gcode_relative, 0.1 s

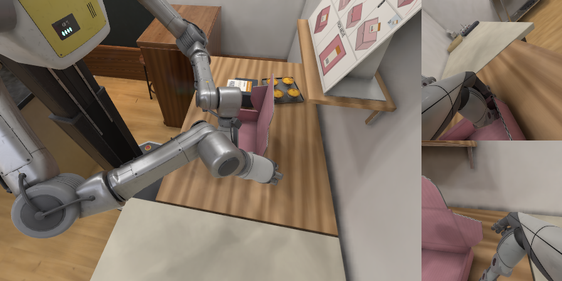R 686 -136 943, -8 51 -85, 98 -9 -15, 104, tips 9 -10 133, 25 113 135, 7 113 135, -12 113 131. L 566 -86 845, 7 8 -99, -7 99 8, 5, tips 16 -35 134, 26 -56 135, 6 -55 135, -11 -55 131. Base. Camera 642 -453 1478, -18 56 -81, 96 27 -3

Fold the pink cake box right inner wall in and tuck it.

T1 G91 G1 X0.5 Y-1.6 Z-0.3 A-0.4 B-1.0 C2.5 S103.7
T2 G91 G1 X-0.1 Y0.2 Z0.6 A0.0 B0.0 C0.0 S0.0
T2 M100 (thumb) 3.5 10.5 3.5
T2 M100 (index) 0.8 -2.6 1.1
T2 M100 (middle) 0.2 -2.5 1.5
